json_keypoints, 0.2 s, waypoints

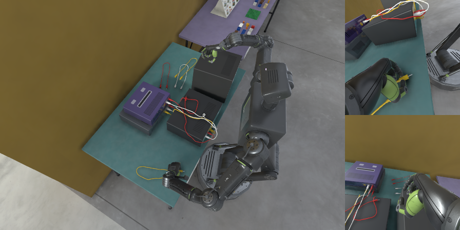R 380 -337 414, 21 37 -91, 87 -50 -1, 11, tips 17 29 106, 17 66 108, 6 44 74, -10 40 66, -21 39 59. L 389 289 0, -26 -6 -96, -20 98 -1, 0, tips 18 -35 105, 19 -56 107, 7 -45 63, -10 -42 56, -22 -42 51. Base. Camera 330 672 1391, 14 -49 -86, -96 -26 0
{"right": {"points": [355.6, -381.5, 522.4, 367.1, -329.4, 413.8, 393.7, -344.8, 413.6], "thumb": [17.0, 29.0, 106.5], "index": [17.3, 65.9, 108.1], "middle": [5.9, 43.6, 73.8], "ring": [-9.7, 40.3, 65.8], "little": [-21.4, 38.8, 59.4]}, "left": {"points": [420.1, 296.9, 116.0, 386.4, 299.4, 0.4, 390.6, 279.4, 0.5], "thumb": [18.0, -35.2, 105.4], "index": [19.0, -56.4, 107.3], "middle": [6.7, -45.0, 62.7], "ring": [-10.4, -41.9, 56.5], "little": [-21.8, -42.0, 51.2]}, "base": [0.0, 0.0, 0.000]}

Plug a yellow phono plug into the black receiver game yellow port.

{"right": {"points": [355.0, -381.7, 522.5, 366.5, -329.4, 414.0, 393.4, -344.9, 413.8], "thumb": [16.6, 28.6, 106.3], "index": [17.0, 65.6, 108.0], "middle": [5.7, 44.1, 73.6], "ring": [-9.7, 40.4, 65.6], "little": [-20.8, 38.7, 59.1]}, "left": {"points": [420.1, 296.4, 124.9, 386.5, 298.7, 9.3, 390.6, 279.1, 9.4], "thumb": [19.9, -51.7, 96.1], "index": [21.9, -40.5, 96.9], "middle": [6.7, -45.0, 62.6], "ring": [-10.6, -42.1, 56.4], "little": [-21.2, -41.2, 51.8]}}
